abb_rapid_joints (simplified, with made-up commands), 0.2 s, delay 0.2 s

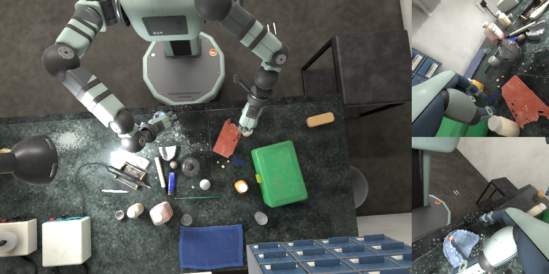R joints 126 13 49 82 31 -70 -103, 441 -45 65, -25 -20 -95, -37 92 -9, 81, tips 12 -11 103, 20 89 104, 6 90 106, -9 33 55. L joints 153 -16 -49 123 -66 1 -24, 481 248 125, 17 -6 -98, -92 35 -18, 8, tips 13 -25 105, 13 -54 105, 5 -36 63, -9 -34 56. Torso joints 567. Camera 608 123 1036, -10 0 -100, 4 100 -1
T_ROB_R: MoveAbsJ [126.1,13.0,48.6,81.7,31.0,-70.4,-102.6], v10, fine, tool0;
T_ROB_R: g_MoveTo 80.6;
T_ROB_R: Set_thumb [12.3,-10.7,102.8];
T_ROB_R: Set_index [20.3,89.4,104.2];
T_ROB_R: Set_middle [5.5,89.6,105.6];
T_ROB_R: Set_ring [-8.5,33.5,55.1];
T_ROB_L: MoveAbsJ [152.8,-16.2,-48.9,122.9,-65.9,1.4,-24.5], v10, fine, tool0;
T_ROB_L: g_MoveTo 7.9;
T_ROB_L: Set_thumb [12.7,-24.7,104.6];
T_ROB_L: Set_index [13.2,-53.8,105.2];
T_ROB_L: Set_middle [5.0,-36.4,62.7];
T_ROB_L: Set_ring [-8.7,-33.7,55.6];
Set_torso [566.7];

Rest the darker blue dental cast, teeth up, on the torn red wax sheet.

T_ROB_R: MoveAbsJ [124.4,12.9,48.0,81.8,30.2,-68.7,-102.9], v60, fine, tool0;
T_ROB_R: Set_thumb [13.0,-11.2,102.7];
T_ROB_R: Set_index [21.0,89.8,104.1];
T_ROB_R: Set_middle [5.6,89.6,105.7];
T_ROB_R: Set_ring [-8.6,33.6,54.8];
T_ROB_L: g_MoveTo 7.6;
T_ROB_L: Set_thumb [12.5,-24.5,104.9];
T_ROB_L: Set_index [12.7,-53.9,105.4];
T_ROB_L: Set_middle [4.9,-36.8,62.5];
T_ROB_L: Set_ring [-8.2,-33.7,55.5];
